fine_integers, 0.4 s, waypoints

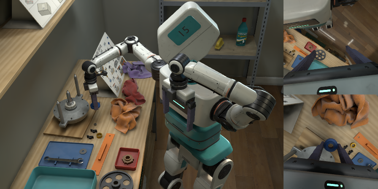R 306 -535 117, 0 0 -100, 33 95 0, 57. L 271 139 447, 0 0 -100, 0 100 0, 128. Base. Camera 951 866 1330, -46 -65 -61, -80 60 -4
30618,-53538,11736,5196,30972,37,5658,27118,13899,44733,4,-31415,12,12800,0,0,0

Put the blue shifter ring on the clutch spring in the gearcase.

38064,-60750,22908,5197,30986,-8,4847,27152,13885,44728,3,-31414,14,12800,0,0,1
